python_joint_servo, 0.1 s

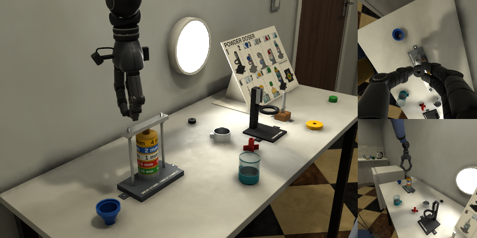R joints 125 9 -119 99 -62 31 -162, 738 75 239, 1 0 -100, 94 -33 0, 16, tips 0 -19 175, 15 18 177, -15 20 178. Torso joints 620. Base. Camera -2 564 604, 69 -60 -41, -66 -75 -2
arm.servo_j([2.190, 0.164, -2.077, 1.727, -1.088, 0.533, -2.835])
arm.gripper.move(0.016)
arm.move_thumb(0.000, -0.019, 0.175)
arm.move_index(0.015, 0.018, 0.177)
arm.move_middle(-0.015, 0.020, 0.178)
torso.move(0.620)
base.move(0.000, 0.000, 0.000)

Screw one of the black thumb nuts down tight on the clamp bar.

arm.servo_j([2.175, 0.144, -2.077, 1.710, -1.084, 0.527, -2.829])
arm.gripper.move(0.001)
arm.move_thumb(0.000, -0.003, 0.168)
arm.move_index(0.015, 0.005, 0.172)
arm.move_middle(-0.015, 0.005, 0.172)
